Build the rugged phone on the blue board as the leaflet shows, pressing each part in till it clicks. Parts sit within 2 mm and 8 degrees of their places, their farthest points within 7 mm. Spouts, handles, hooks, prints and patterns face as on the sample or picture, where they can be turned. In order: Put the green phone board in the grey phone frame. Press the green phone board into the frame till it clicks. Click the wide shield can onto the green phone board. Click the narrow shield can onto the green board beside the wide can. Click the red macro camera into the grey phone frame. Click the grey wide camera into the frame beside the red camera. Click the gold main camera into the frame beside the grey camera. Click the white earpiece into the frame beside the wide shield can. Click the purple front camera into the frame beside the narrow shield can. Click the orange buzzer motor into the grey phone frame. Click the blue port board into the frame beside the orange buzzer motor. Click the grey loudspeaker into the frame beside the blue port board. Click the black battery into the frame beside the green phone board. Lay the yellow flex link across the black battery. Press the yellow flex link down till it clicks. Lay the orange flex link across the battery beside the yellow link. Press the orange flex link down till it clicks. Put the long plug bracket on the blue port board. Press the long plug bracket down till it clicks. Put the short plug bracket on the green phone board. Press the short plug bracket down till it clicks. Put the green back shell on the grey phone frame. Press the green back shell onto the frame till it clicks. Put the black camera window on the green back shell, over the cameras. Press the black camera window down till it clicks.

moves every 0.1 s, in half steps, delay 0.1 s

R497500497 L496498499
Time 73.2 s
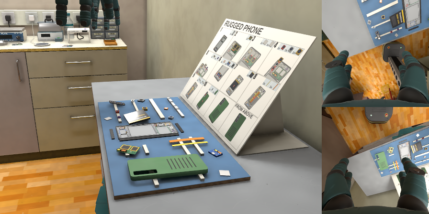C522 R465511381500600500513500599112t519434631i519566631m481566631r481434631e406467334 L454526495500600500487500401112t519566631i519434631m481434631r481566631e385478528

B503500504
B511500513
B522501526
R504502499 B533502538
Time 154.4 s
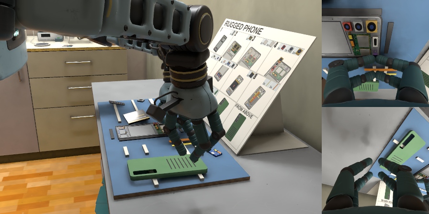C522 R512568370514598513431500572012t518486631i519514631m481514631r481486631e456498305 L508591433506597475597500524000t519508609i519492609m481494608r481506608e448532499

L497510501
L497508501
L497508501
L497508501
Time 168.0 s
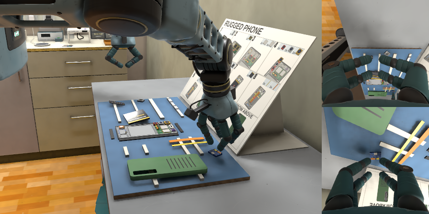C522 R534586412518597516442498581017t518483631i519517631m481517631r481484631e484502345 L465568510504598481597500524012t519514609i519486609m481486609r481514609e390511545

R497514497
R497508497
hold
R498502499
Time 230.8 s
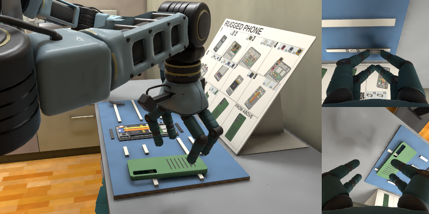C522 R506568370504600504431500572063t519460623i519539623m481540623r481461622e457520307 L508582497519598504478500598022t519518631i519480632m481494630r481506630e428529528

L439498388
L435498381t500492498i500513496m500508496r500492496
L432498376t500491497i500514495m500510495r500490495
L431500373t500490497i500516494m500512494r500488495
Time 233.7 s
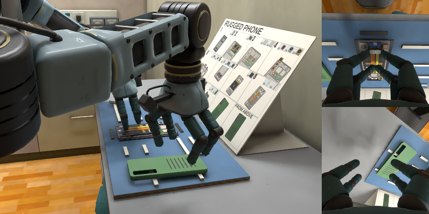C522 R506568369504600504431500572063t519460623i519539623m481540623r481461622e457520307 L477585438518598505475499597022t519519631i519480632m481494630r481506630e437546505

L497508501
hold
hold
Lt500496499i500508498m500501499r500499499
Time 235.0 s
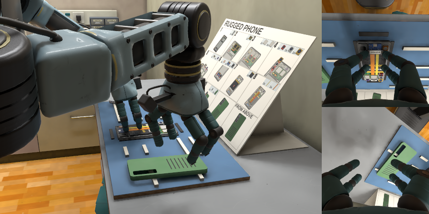C522 R506568369504600504431500572063t519460623i519539623m481540623r481461622e457520307 L477587439518598505475500597028t519522631i519478631m481478632r481522631e436546505

L503490503
L501492503
hold
hold
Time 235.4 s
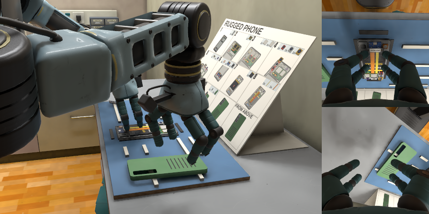C522 R506568369504600504431500572063t519460623i519539623m481540623r481461622e457520307 L477585439518598505475500597028t519522631i519478631m481478632r481522631e437546505

hold
Lt500496501i500504501m500506500r500495500
hold
Lt500495500i500505500r500495500
Lt500498499i500502499m500503499r500498499
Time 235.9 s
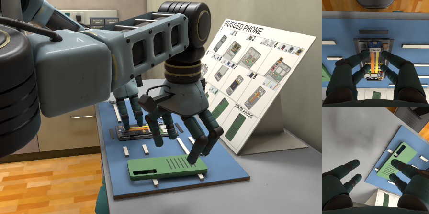C522 R506568369504600504431500572063t519460623i519539623m481540623r481461622e457520307 L477585439518598505475500597022t519519632i519480632m481483632r481518631e437546505

Lt500494498i500508497m500508497r500493498
Lt500499500i500501500m500501500r500499500
L497500501t500496499i500506498m500506498r500494498
L497504501t500493498i500511496m500511496r500489496
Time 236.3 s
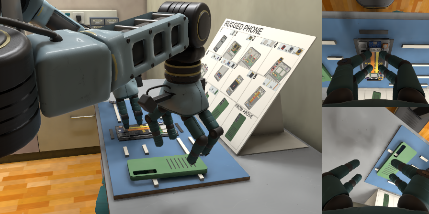C522 R506568369504600504431500572063t519460623i519539623m481540623r481461622e457520307 L477585439518598505475500597014t519515630i519485630m481487630r481514630e437546505

L497506501t500501501i500499501m500497501r500501501
L497508501i500496502m500494502r500505502
L497508501
L497510501
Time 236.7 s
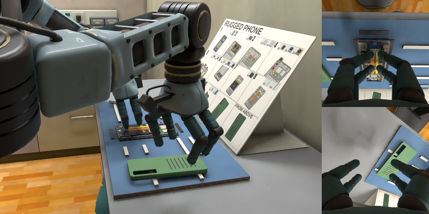C522 R506568369504600504431500572063t519460623i519539623m481540623r481461622e457520307 L477586439518598505475500597010t519514631i519488630m481488630r481512630e437546505

L497510501t500501500
L497514501i500498501
L497514501
hold
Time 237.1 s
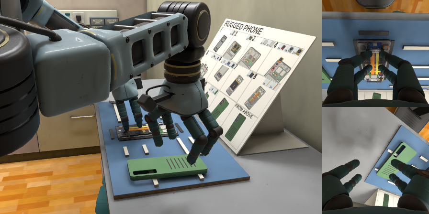C522 R506568369504600504431500572063t519460623i519539623m481540623r481461622e457520307 L477587439518598505475500597013t518515631i519486630m481485631r481515631e436546505

hold
Li500497501
Li500497502
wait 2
L499506502i500496502
L499498502t501500501
L499492502
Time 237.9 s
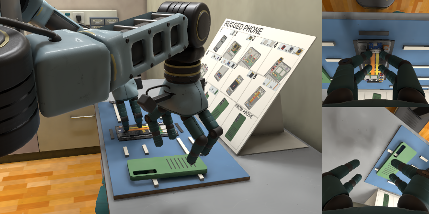C522 R506568369504600504431500572063t519460623i519539623m481540623r481461622e457520308 L477587439517598505475500597013t518515631i519486630m481485631r481515631e436546505

L497486501i500496502
L497480501t500501501i500496502
L501478504t499505500i500492501m500494500r500505500
L510476516i500496499
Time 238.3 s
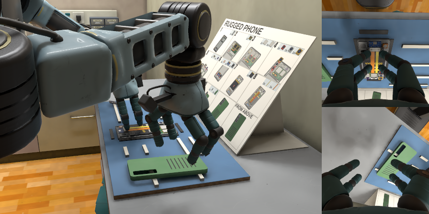C522 R506568369504600504431500572063t519460623i519539623m481540623r481461622e457520307 L477584439518598505475500597019t519517632i519481633m481484631r481516631e437546504

L522476530
L542480553i500500499m500498500
L559488573499500502500r500501500
L574494592
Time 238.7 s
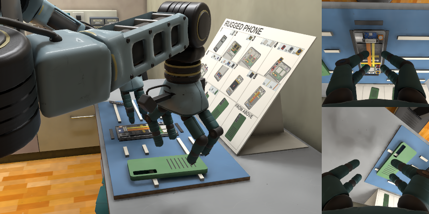C522 R506568369504600504431500572063t519460623i519539623m481540623r481461622e457520307 L482581444518598505475500597025t518520631i519479631m481479631r481520631e437544506

L583498604499500502500
L587498609499500502500
L590498612499500502500
L590498612499500502500
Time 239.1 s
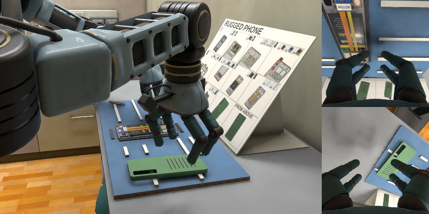C522 R506568369504600504431500572063t519460623i519539623m481540623r481461622e457520307 L495581459516599504475500597025t518520631i519479631m481479631r481520631e436540513

L589498610499500502500
L581498603499500502500
L570498589
L552498569500500500500
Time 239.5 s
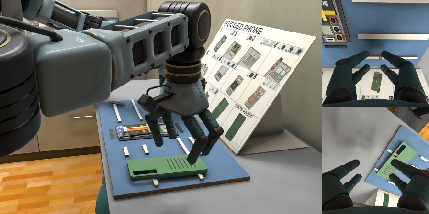C522 R506568369504600504431500572063t519460623i519539623m481540623r481461622e457520307 L509581476514599504476500597025t518520631i519479631m481479631r481520631e437535515

L536498547
L519498527
hold
hold
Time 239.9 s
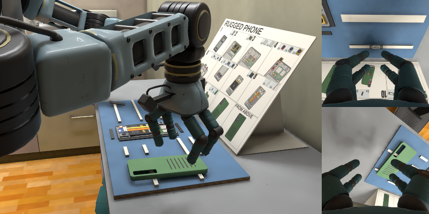C522 R506568369504600504431500572063t519460623i519539623m481540623r481461622e457520307 L515581483513599503476500597025t518520631i519479631m481479631r481520631e439533515

hold
hold
L496510501
L496520501
L493530502
